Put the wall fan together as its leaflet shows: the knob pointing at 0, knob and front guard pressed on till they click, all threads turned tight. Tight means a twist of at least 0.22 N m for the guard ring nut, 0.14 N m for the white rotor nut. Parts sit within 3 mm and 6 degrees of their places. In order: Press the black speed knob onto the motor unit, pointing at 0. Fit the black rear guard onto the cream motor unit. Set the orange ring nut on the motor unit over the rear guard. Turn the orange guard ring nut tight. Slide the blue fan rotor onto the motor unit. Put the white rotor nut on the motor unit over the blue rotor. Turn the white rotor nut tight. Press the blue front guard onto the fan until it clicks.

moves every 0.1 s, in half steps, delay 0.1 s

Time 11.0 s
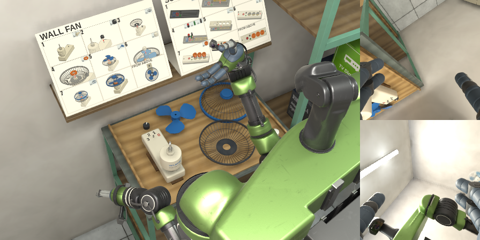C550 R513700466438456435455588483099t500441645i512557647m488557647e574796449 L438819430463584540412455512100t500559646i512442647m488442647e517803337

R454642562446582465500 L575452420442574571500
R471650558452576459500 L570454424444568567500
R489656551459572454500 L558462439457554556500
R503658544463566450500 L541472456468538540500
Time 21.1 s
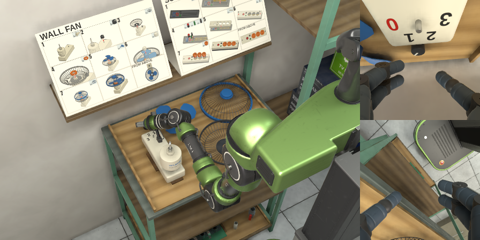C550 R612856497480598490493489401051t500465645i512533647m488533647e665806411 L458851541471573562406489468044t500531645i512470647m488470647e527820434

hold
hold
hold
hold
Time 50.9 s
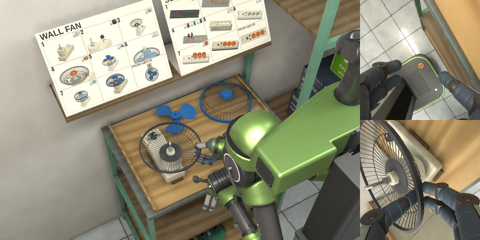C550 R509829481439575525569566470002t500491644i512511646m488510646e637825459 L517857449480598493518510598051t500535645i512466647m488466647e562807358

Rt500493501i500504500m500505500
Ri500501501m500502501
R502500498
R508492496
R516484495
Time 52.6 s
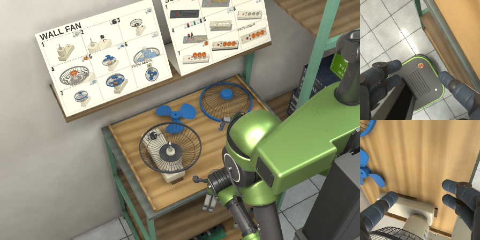C550 R538834507464591520547536419062t500460646i512539647m488539647e641825458 L517857449480598493518510598051t500535645i512466647m488466647e562807358

R594556612471566480500
R594556610475566481500
R596554610477566481500
R598552608479566483500
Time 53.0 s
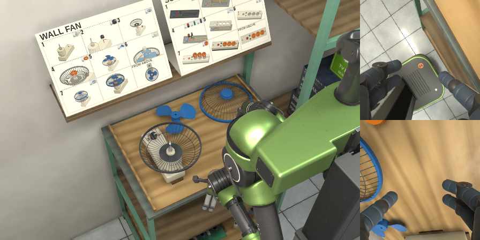C550 R556845528482598512510514401063t500459646i512539647m488539647e635825460 L517857449480598493518510598051t500535645i512466647m488466647e562807358

R598550604481562483500
R593546595485556483500
R574536576489544485500
R553524553493530490500
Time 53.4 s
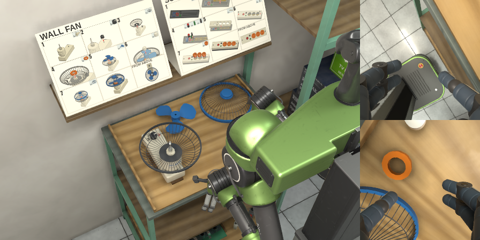C550 R571853543493600504478503403063t500459646i512539647m488539647e629824467 L517857450480598493518510598051t500535645i512466647m488466647e562807358

R530512530496516494500
hold
hold
hold
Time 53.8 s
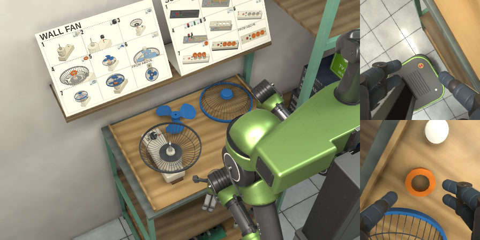C550 R580858552500600500461499408063t500459646i512539647m488539647e626823472 L517857450480598493518511598051t500535645i512466647m488466647e562807358

hold
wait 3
R498498498
hold
hold
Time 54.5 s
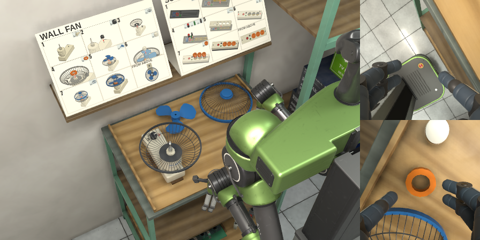C550 R580858552500600500461500408063t500459646i512539647m488539647e626823472 L517857450480598493518511598051t500535645i512466647m488466647e562807358

hold
R502510498
R504524498
R504540498500502500500
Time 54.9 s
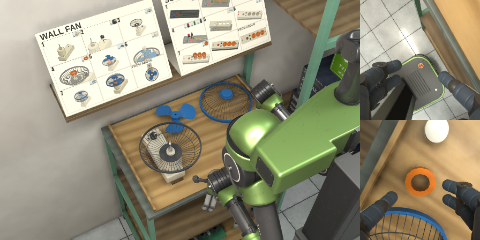C550 R580858552500600500461500408063t500459646i512539647m488539647e626823472 L517857450480598493518510598051t500535645i512466647m488466647e562807358

R504548498
R504542498
R504532498
hold
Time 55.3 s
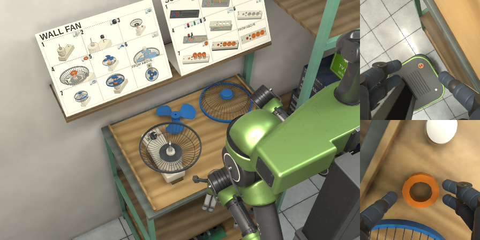C550 R581866552500600500460500408063t500459646i512539647m488539647e627824471 L517857450480598493518510598051t500535645i512466647m488466647e562807358

hold
R500500500
Rt500504500i500496500m500496500
Rt500505500i500495500m500495500
Rm500495500
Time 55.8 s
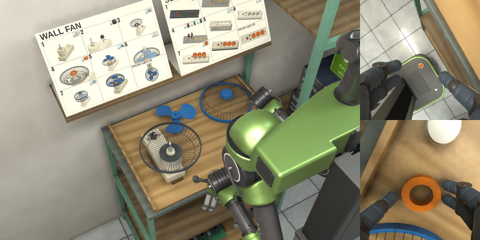C550 R581867552500600500460500408060t500461646i512538647m488538647e627824470 L517857450480598493518510598051t500535645i512466647m488466647e562807358

Rt500505500i500495500m500495500
Rt500505500i500495500m500495500
Rt500505500i500495500m500495500
Rt500502500i500494500m500495500
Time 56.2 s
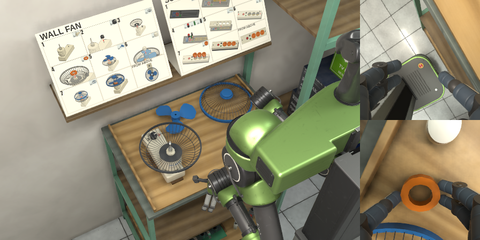C550 R581867552500600500460500408049t500466646i512533647m488532647e627824470 L517857450480598493518510598051t500535645i512466647m488466647e562807358

Ri500499500m500499500
Rt500506499i500496499m500497499
Rt500510497i500494498m500495498
Rt500512497i500492498m500492498
hold
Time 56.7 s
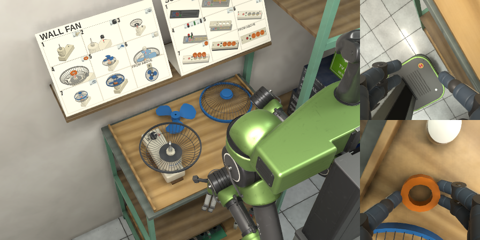C550 R581867552500600500460500408046t500468645i512532647m488531646e627824470 L517857450480598493518510598051t500535645i512466647m488466647e562807358

Ri500490498
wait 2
R502492498
R502486498
R504480498
R504480498500498500500
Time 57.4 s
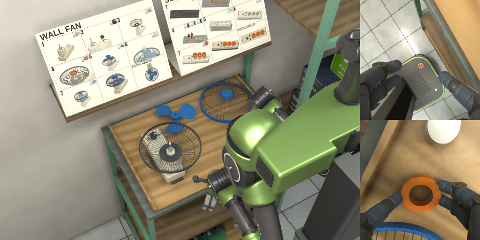C550 R581867552500600500460500408046t500468645i512532647m488531646e627824470 L517857450480598493518511598051t500535645i512466647m488466647e562807358

R502484498
hold
hold
hold
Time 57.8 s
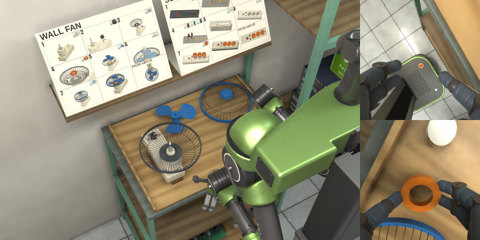C550 R581864552500600500461500408046t500468645i512532647m488531646e627824470 L517857450480598493518510598051t500535645i512466647m488466647e562807358

R502498500
R502490500e500490500 L502490498e496492500
R502474498e500476500 L502474498e496476500
R500454498e500460500 L500454498e498460500
R500440498e500450500 L500440498e498452502
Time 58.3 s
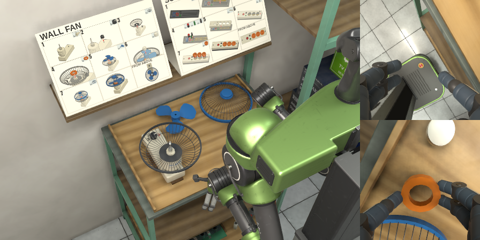C550 R581861552500600500461500408046t500468645i512532647m488531646e627822471 L517854450480598493518511598051t500535645i512466647m488466647e562805358

R500438498e500448500 L500440498e498450502
R502442498e500448500 L500444500e498450502
R502448498e500448500 L500448498e498450500
R502448500e500448500 L500448498e498450500
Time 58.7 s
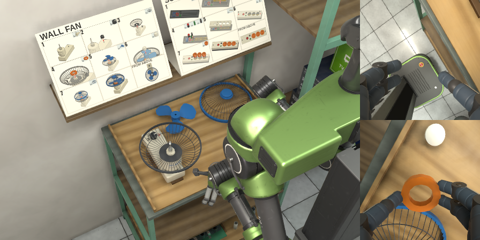C550 R581851552500600500461500408046t500468645i512532647m488531646e627814471 L517844450480598493518511598051t500535645i512466647m488466647e562797358

R500454500e500450498 L502454498e498448498
R500468500e502456498 L502470498e498456498
R500486498
hold
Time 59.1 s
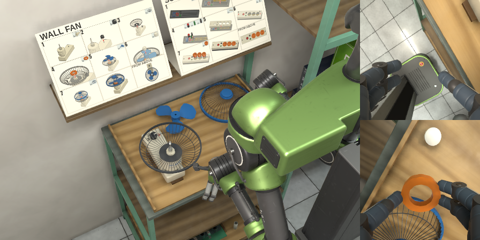C550 R581844553500600500461500408046t500468645i512532647m488531646e627805471 L517837450480598493518511598051t500535645i512466647m488466647e562788358

hold
hold
hold
R484492491500494500500
R463484480498484498500
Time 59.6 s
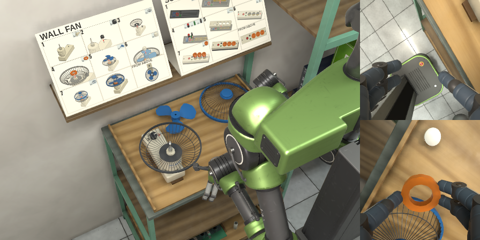C550 R581844552500600500461500408046t500468645i512532647m488531646e627804471 L517837450480598493518511598051t500535645i512466647m488466647e562787358

R428470462496470498500
R399460446492458498500
R376452435492448500500
R366448428492444500500
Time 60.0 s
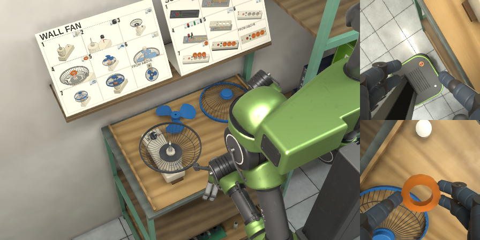C550 R571840547501600498475498403046t500468645i512532647m488531646e624803472 L517837450480598493518511598051t500535645i512466647m488466647e562787358

R364446424492442500500
R366446420494442500500
R366444418494440502500
R366444418496440504500
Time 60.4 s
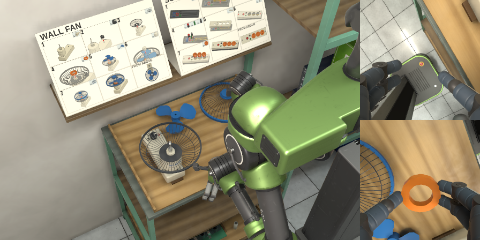C550 R548832535504600494509494401046t500468645i512532647m488531646e614801474 L517837450480598493518511598051t500535645i512466647m488466647e562787358

R369444416498442504500
R369446416498442506500
R371448413500442506500
R371450413500442506500
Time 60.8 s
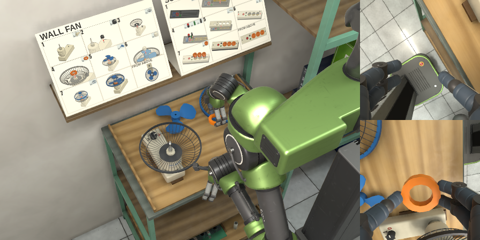C550 R524822521505600494543493410046t500468645i512532647m488531646e602797475 L517837450480598493518511598051t500535645i512466647m488466647e562787358

R373454409502444506500
R375460409504444506500
R383470411504448506500
R395482418506452506500
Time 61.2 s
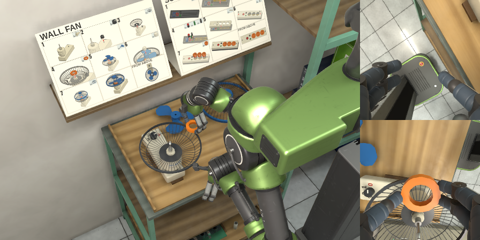C550 R502815506504600497571495430046t500468645i512532647m488531646e588791473 L517837450480598493518511598051t500535645i512466647m488466647e562787358

R416498431504462506500
R439514448504472506500
R466536470502482504500
R485552485
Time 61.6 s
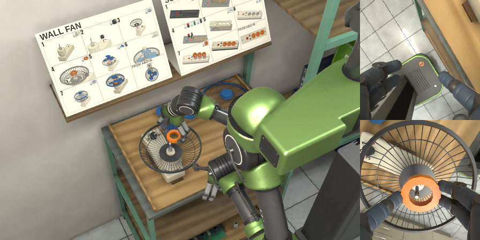C550 R485814493502600500586499449046t500468645i512532647m488531646e580785469 L517837449480598493518510598051t500535645i512466647m488466647e562787358

R498562496
R502560498
R504548500 L502498500
R502534500
